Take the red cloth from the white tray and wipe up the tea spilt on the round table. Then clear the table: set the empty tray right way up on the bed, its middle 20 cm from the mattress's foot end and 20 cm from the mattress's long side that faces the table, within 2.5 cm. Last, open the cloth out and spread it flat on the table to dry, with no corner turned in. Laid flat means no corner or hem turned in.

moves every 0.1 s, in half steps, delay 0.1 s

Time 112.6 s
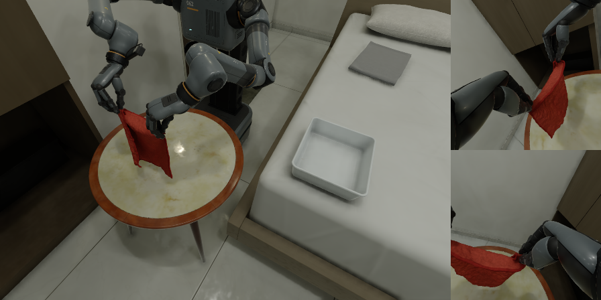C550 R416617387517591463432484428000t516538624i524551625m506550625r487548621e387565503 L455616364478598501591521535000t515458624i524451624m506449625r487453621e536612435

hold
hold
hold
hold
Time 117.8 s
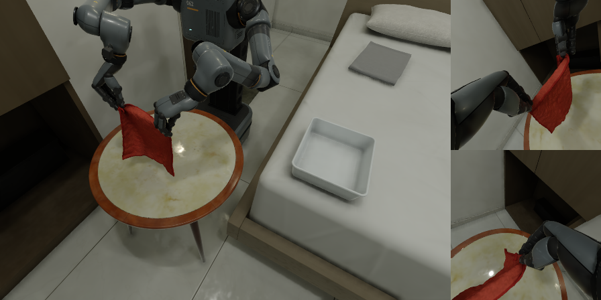C550 R415617391528592473404529500000t515538624i524551625m506551625r487548621e404567491 L459616366478597499588521544000t515458624i524451624m506449625r487453621e541616437

hold
hold
hold
hold
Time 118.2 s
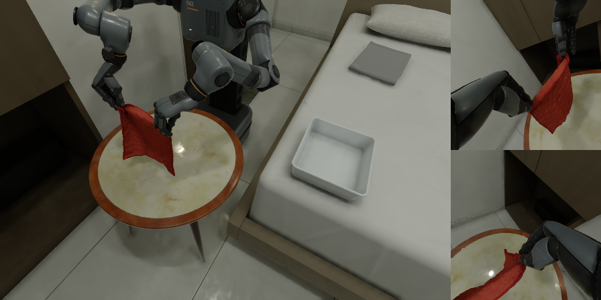C550 R415617391528592473404529500000t515538624i524551625m506551625r487548621e404567491 L459616366478597499588521544000t515458624i524451624m506449625r487453621e541616437

hold
hold
hold
hold
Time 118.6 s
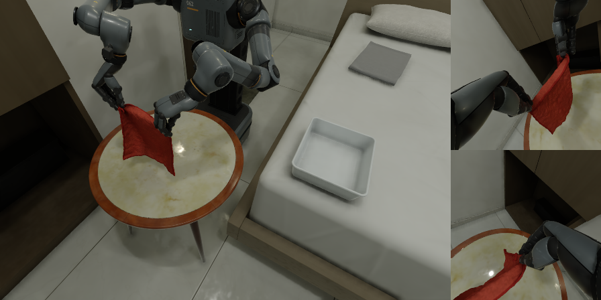C550 R415617391528592473404529500000t515538624i524551625m506551625r487548621e404567491 L459616366478597499588521544000t515458624i524451624m506449625r487453621e541616437

hold
hold
hold
hold
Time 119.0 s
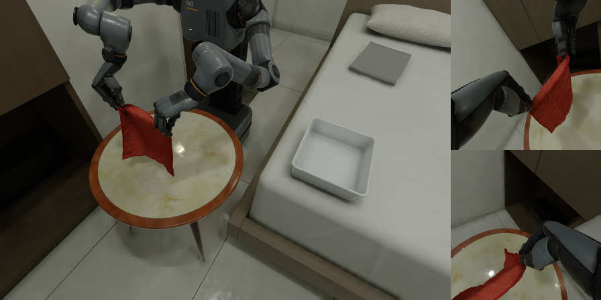C550 R415617391528592473404529500000t515538624i524551625m506551625r487548621e404567491 L459616366478597499588521544000t515458624i524451624m506449625r487453621e541616437

hold
hold
hold
hold
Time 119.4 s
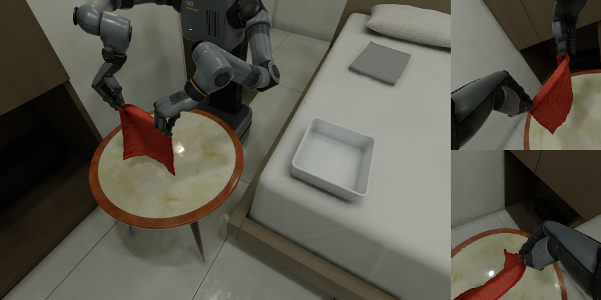C550 R415617391528592473404529500000t515538624i524551625m506551625r487548621e404567491 L459616366478597499588521544000t515458624i524451624m506449625r487453621e541616437

hold
hold
hold
hold
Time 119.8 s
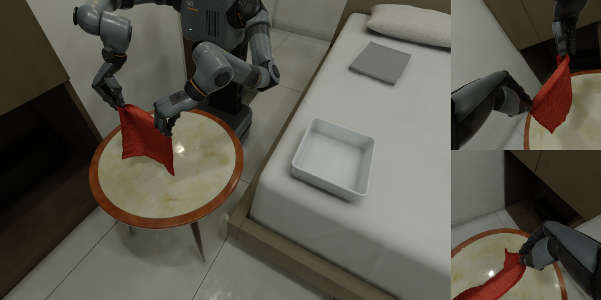C550 R415617391528592473404529500000t515538624i524551625m506551625r487548621e404567491 L459616366478597499588521544000t515458624i524451624m506449625r487453621e541616437

hold
hold
hold
hold
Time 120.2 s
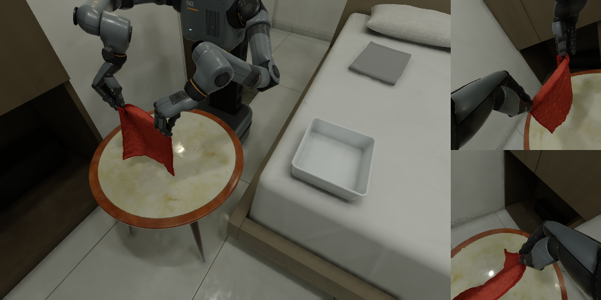C550 R415617391528592473404529500000t515538624i524551625m506551625r487548621e404567491 L459616366478597499588521544000t515458624i524451624m506449625r487453621e541616437

hold
hold
hold
R503536508 L505534508
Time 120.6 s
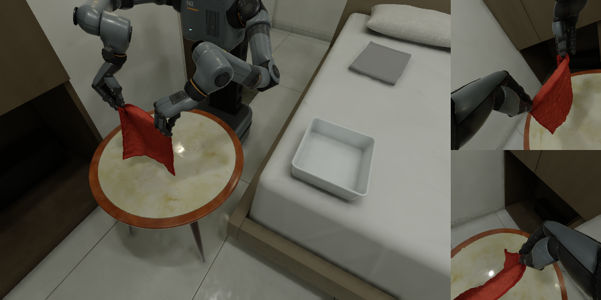C550 R415617391528592473404529500000t515538624i524551625m506551625r487548621e404567491 L459616366478597499588521544000t515458624i524451624m506449625r487453621e541616437

R508570517498500498500 L512570515
R513580529496500500500 L519584526
R518572540492500503500 L522574538
R526564552488500505500 L527566549
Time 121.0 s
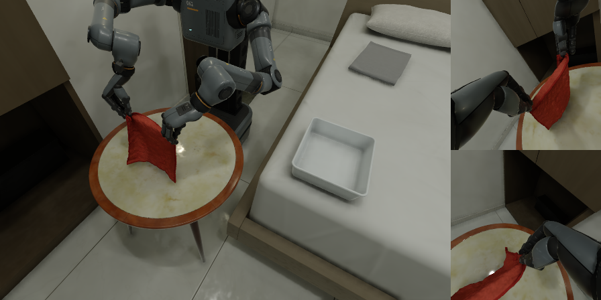C550 R417630396528591471404529499000t516538624i524551625m506551625r487548621e399571493 L462630370478597499588521544000t515458624i524451624m506449625r487453621e546623442

R530562557488502505500 L530564553
R530560557488500505500 L530564555
R530562557488500505500 L528564553
R530562557488500505500 L528564555
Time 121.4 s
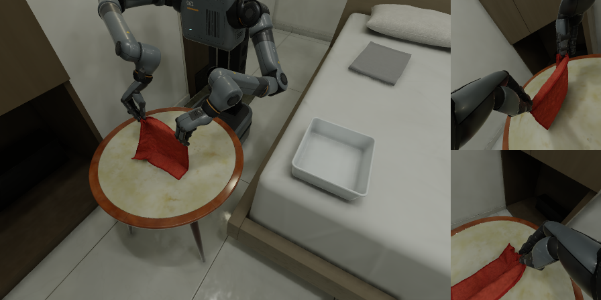C550 R424644407524589462403525497000t516538624i524551625m506550625r487548621e391573498 L469644382477597498587521544000t515458624i524451624m506449625r487453621e556632453

R530560557490500505500 L530562555
R530562557490500505500 L530564555
R532562557489500507500 L530564555e529526565
R532560557489500507500 L530564553
